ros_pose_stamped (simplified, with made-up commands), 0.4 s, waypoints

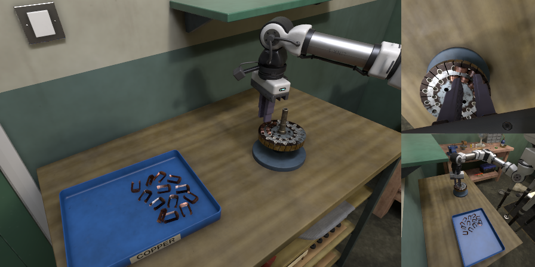R 765 -36 131, 1 2 -100, 100 9 2, 17. Base. Camera 202 284 522, 79 -18 -58, -26 -97 -5
pose: {position: {x: 0.7655, y: -0.0364, z: 0.1307}, orientation: {x: -0.676, y: -0.737, z: -0.012, w: 0.001}}
gripper: {position: 0.0166}
base: {forward: 0.0000, left: 0.0000, turn_left: 0.000}

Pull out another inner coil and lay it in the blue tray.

pose: {position: {x: 0.7760, y: -0.0862, z: 0.1094}, orientation: {x: -0.677, y: -0.736, z: -0.011, w: -0.001}}
base: {forward: 0.0000, left: -0.0001, turn_left: 0.000}
